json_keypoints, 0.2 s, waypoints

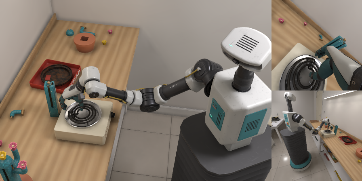R 559 -430 119, -3 2 -100, 87 -50 -4, 63, tips 15 7 124, 24 85 125, 6 86 125, -10 41 62, -22 39 56. Base. Camera 709 669 1282, -28 -66 -70, -93 37 3
{"arm": {"points": [562.5, -432.0, 239.4, 522.5, -409.0, 121.0, 594.8, -450.6, 117.9], "thumb": [15.2, 7.1, 123.8], "index": [23.6, 85.5, 125.5], "middle": [6.1, 85.7, 125.4], "ring": [-9.8, 40.9, 61.7], "little": [-21.6, 39.4, 56.0]}, "base": [0.0, 0.0, 0.000]}

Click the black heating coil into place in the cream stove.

{"arm": {"points": [549.0, -423.9, 244.3, 509.8, -402.0, 125.7, 581.2, -443.1, 123.1], "thumb": [15.0, 8.2, 124.0], "index": [23.5, 84.9, 125.5], "middle": [6.2, 85.4, 125.4], "ring": [-9.8, 40.8, 63.7], "little": [-20.5, 38.8, 58.5]}, "base": [0.1, -0.1, 0.000]}
